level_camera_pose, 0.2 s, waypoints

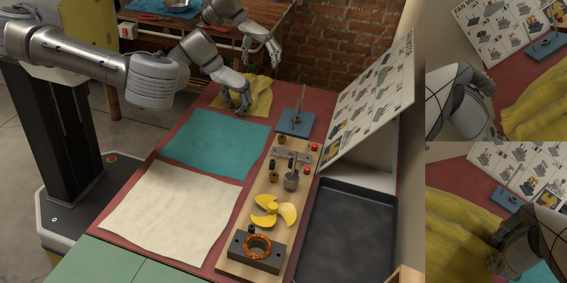R 79 661 995, 5 100 5, 92 -3 -39, 13, tips 17 38 132, 24 66 134, 7 68 134, -11 62 131. L 165 605 1180, 12 98 -13, -91 16 38, 87, tips 10 -1 134, 24 -105 135, 6 -103 135, -12 -101 132. Base. Camera 677, 0 63 78, 100 -1 0
R520665499505600505592497461013t500500500i500500500m500500500r500500500 L541651545512598487409516538087t500500500i500500500m500500500r500500500 B500500500

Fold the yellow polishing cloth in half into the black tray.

R519666499505600505592497461016t499496501i501501501m500498501 L543650544514598486409518538093t499505500i500498500m500496500r500494500
